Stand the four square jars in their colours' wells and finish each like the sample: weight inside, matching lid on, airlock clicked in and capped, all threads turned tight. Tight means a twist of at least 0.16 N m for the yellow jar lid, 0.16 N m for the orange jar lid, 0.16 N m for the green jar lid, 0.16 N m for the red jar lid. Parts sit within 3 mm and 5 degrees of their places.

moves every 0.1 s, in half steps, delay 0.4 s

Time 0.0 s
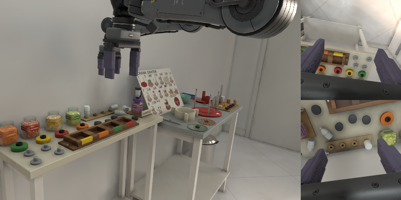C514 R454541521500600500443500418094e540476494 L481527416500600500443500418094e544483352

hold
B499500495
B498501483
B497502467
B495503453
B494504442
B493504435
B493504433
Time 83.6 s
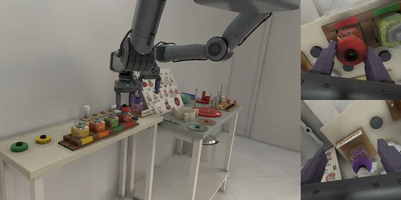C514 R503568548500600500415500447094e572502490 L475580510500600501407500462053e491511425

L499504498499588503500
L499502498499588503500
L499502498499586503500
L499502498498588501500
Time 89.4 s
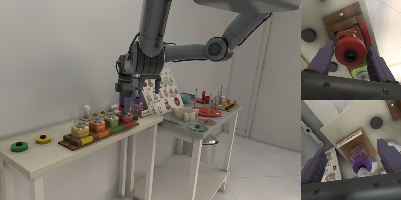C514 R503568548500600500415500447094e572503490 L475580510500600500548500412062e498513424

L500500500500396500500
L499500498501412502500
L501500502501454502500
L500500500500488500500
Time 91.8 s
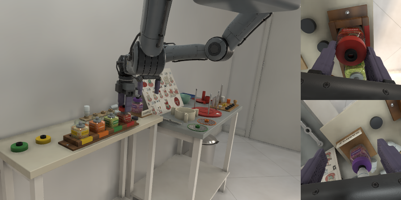C514 R502568548500600500415500447094e572502490 L475580510499600501550501414053e499513423

L502502499498604501500
L502502499497602499500
L501502497497602499500
L501502497498602501500e468486517
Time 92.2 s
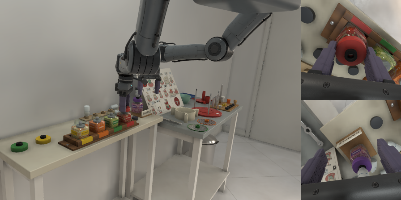C514 R502568548500600500415500447094e572502490 L475581510499600501474501404053e495513423

L502502499498602501500
L499502498498604501500
L501502497498602501500
L499502498498602501500
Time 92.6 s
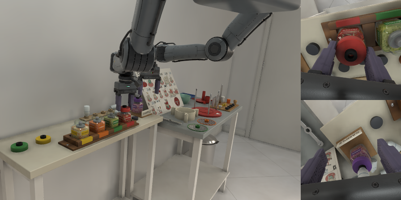C514 R502568548500600500415500447094e572502490 L475581510500600501412500452053e491511425

L499502498498602501500
L500502500500604500500
L499502498500604500500
L500502500501602502500
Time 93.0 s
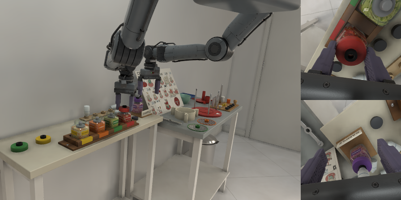C514 R502568548500600500415500447094e572502490 L475581510500600500404500529053e483507429

L500502500501602502500
L500502500501602502500
L500502500501602502500
L500502500500602500500
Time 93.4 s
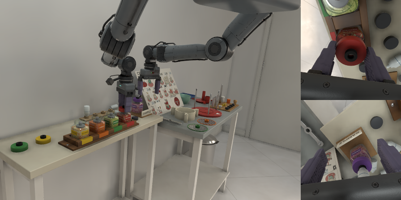C514 R503568548500600500415500447094e572502490 L475581510500600500455500589053e475501434

L500502500500594500500
L500502500500568500500
L500502500500548500500
L500502500500540500500
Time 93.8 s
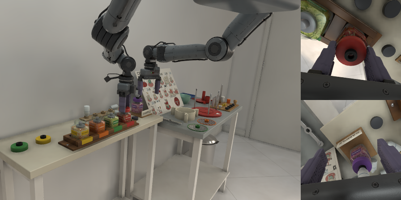C514 R503568548500600500415500447094e572502490 L475581510500600500532500595053e468496437

L500502500500540500500
L500502500500540500500
L500502500500536500500
L500500500500526500500
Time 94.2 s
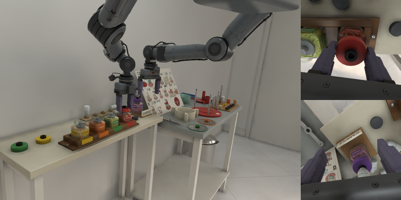C514 R503568548500600500415500447094e572502490 L475581510499600500574501568053e465492439

L500500500500518500500
L500500500500514500500
L500500500500498500500
hold
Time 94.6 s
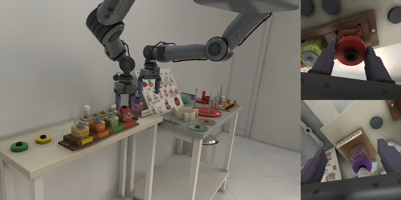C514 R503568548500600500415500447094e572502490 L475581510499600500589501545053e464490440

L500500500
hold
hold
L500500500500488500500
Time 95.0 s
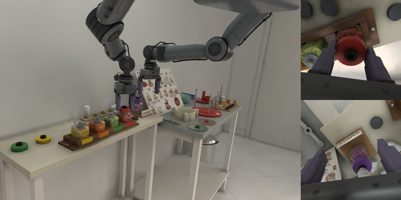C514 R503568548500600500415500447094e572502490 L475581510499600500591500542053e463490440

L500500500500478500500
L500500500500484500500
hold
hold
L500500500500500500513
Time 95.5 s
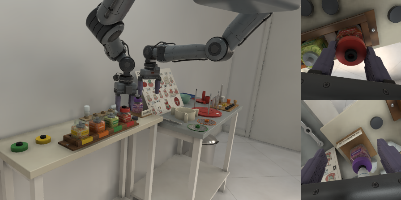C514 R503568548500600500415500447094e572502490 L475581510499600500588500548053e463490440

hold
hold
hold
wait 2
L500498500
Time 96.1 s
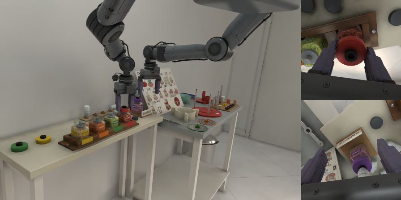C514 R503568548500600500415500447094e572502490 L475581510499600500586500552053e464490440

L500488500
L497474499500494500500
L487460495500460500500
L475454489500426500500
L461468483500408500500
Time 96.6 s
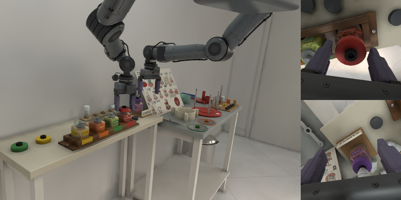C514 R503568548500600500415500447094e572502490 L475581510500600500586500552066e464490440

L446484479500402500500
L441498477500400500500
L441504477500400500500
L440508475500400500500
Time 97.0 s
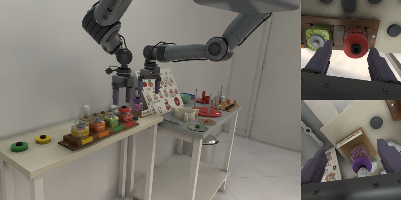C514 R503568548500600500415500447094e572502490 L471572508500600500560500580066e461490437

L440506475500400500500
L440508475500400500500e500514476
L442510476500400500500
L445514477500400500500
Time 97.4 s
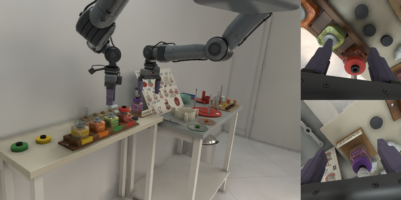C514 R503568548500600500415500447094e572502490 L458572503500600500486500599066e458492431

L442518481501400502500
L446530479500400500500
L453538480500400500500
L464548484501400502500
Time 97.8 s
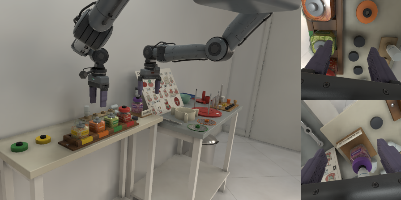C514 R503568548500600500415500447094e572502490 L445574498500600500421500561066e457495426

L475554489501404502500
L487552495500426500500
L494544501501450502500
L496526502503474501500
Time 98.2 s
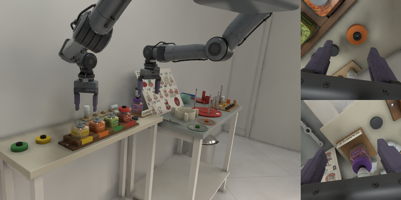C514 R502568548500600500415500447094e572502490 L433581493500600500401500487066e458497423

hold
hold
hold
hold
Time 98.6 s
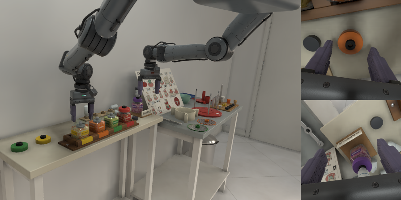C514 R503568548500600500415500447094e572502490 L431591492500600500420500440066e461499423

hold
L503520501
L503538501
L503538501
L500528500
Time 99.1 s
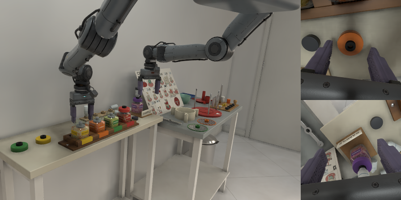C514 R503568548500600500415500447094e572502490 L431592492500600500420500440066e462500423

L500516500
L500506500
hold
hold
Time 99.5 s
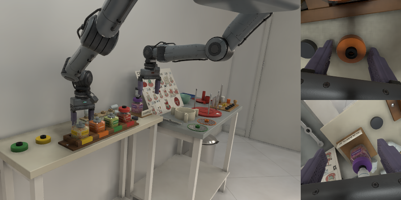C514 R503568548500600500415500447094e572502490 L431599492500600500420501440066e462499426

L500500500498500501460
L500500500498500501460
L501498502500500500460
hold
L499500498500500500460
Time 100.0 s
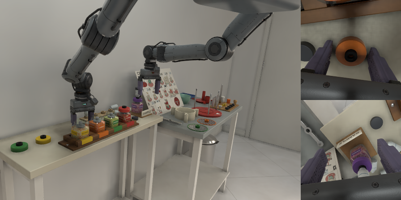C514 R503568548500600500415500447094e572502490 L431600492500600500420500440066e463498427

L500500500500500500490
L500496500500500500490
L500486500500500500490
L500470500500478500500
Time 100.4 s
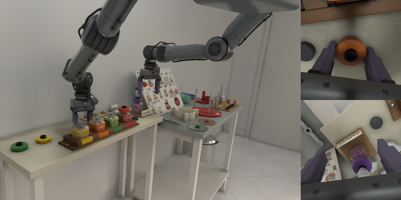C514 R503568548500600500415500447094e572502490 L431600492500600500420500440053e463498427

L502456499500436500500
L505452497500406500500
L506452495500394500500
L509452491500392500500
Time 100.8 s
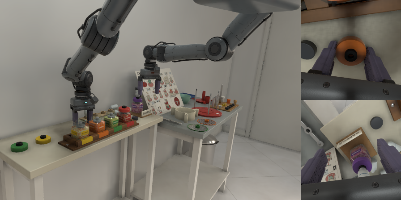C514 R503568548500600500415500447094e572502490 L431598492500600500422500438053e462499426

L513454490500390500500
L519458484500390500500
L524460480500390500500
L528468476500388500500
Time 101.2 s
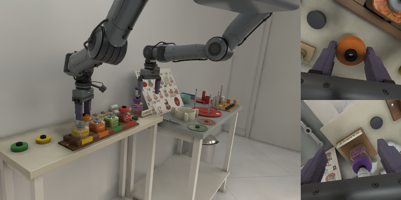C514 R503568548500600500415500447094e572502490 L432587492500600500481500402053e469506419

L533476471498390501500
L537484470498392501500
L538490469500392500500
L539494466500390500500
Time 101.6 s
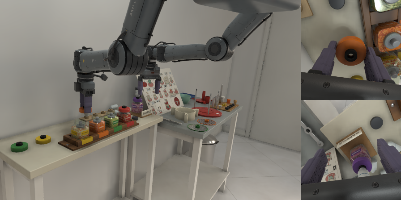C514 R503568548500600500415500447094e571502490 L436577488500600501561501421053e485513415

L539498466500390500500
L533506471500404500500
L524520480500424500500
L512522488500450500500
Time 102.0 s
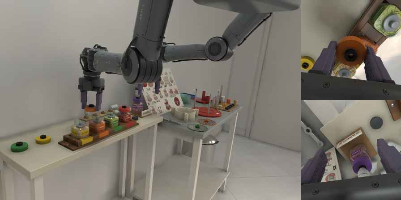C514 R503568548500600500415500447094e571502490 L443574482500600500599501483053e495517407

L505512496500480500500
hold
L498500501500500500500
hold
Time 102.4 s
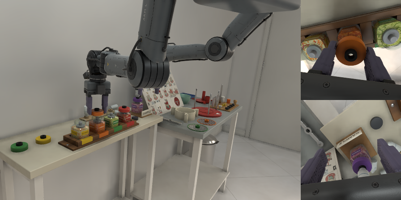C514 R503568548500600500415500447094e572502490 L451576475500600500582500557053e500518400

L500500500
hold
hold
hold
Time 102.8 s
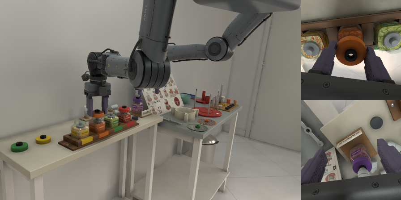C514 R503568548500600500415500447094e572502490 L451577475500600500579500561053e500518400

hold
L500504500
L500508500
L500510500
L500510500
hold
L500500500
hold
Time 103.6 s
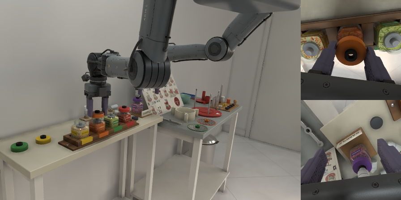C514 R503568548500600500415500447094e572502490 L451578475500600500579500561053e500518400

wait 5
L500500500501524502500
L500502500501560502500
L500502500498582501500
L500504500498588501500
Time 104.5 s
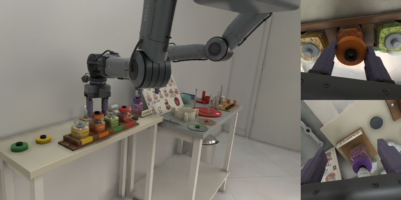C514 R503568548500600500415500447094e572502490 L451579475500600500579500561053e501518400

L499504498500588500500
L502502499501588502500
L502502499499588503500
L500504500498590501500
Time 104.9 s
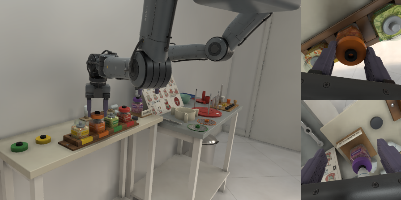C514 R502568548500600500415500447094e572502490 L451579475500600500598500518053e501518400

L500504500498588501500
L502504499500588500500
L502502499500588500500
L502502499500588500500
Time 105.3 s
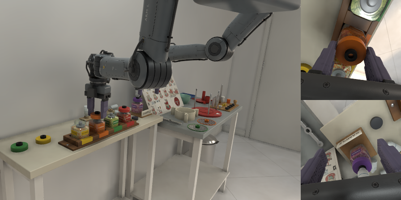C514 R503568548500600500415500447094e572502490 L451579475499600500587501452053e501518399

L500504500500588500500
L500504500500588500500
L502504499500588500500
L502504499500588500500
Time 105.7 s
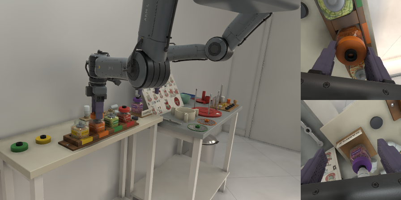C514 R502568548500600500415500447094e572502490 L451579475499600500537501407053e500518400

L502502499500588500500
L502504499498588501500
L500504500498588501500
L500504500498588501500
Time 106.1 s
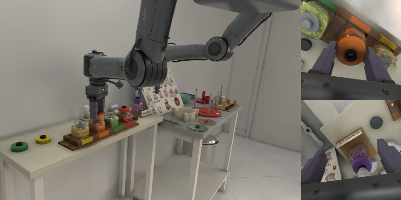C514 R502568548500600500415500447094e572502490 L451579475499600501469500405053e498518401

L502504499498588501500
L502502499498588501500
L502502499498588501500
L500502500498588501500
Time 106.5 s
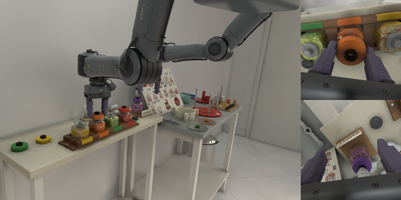C514 R502568548500600500415500447094e572502490 L451579475499600501416500446053e495517404

L500504500498588501500
L500504500498588501500
L502502499501588502500
L502502499501588502500
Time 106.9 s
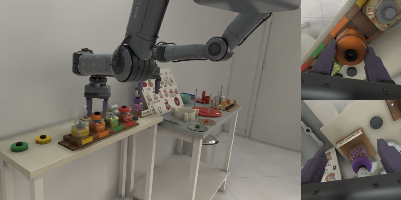C514 R502568548500600500415500447094e572502490 L451580475499600501401499511053e489516406

L502502499498588501500
L500502500498588501500
L500502500500588500500
L502502499500588500500
